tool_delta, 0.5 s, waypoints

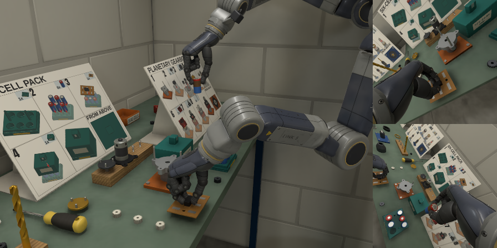R 29 198 913, 2 100 -7, -97 0 -23, 7, tips 15 32 124, 15 64 125, 6 45 62, -10 43 55, -22 42 50. L 1 403 617, 0 100 0, 92 0 -39, 9, tips 15 -35 124, 24 -59 126, 6 -60 125, -10 -43 56, -22 -42 51. Base. Camera 439, 0 34 94, 100 1 0

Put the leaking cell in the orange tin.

R501500499500500500493t501514496i502486496m500500500r500500500l501499501 L504515500500500500491t502485495i499509497m500506498r500501500l500500500 B521496508
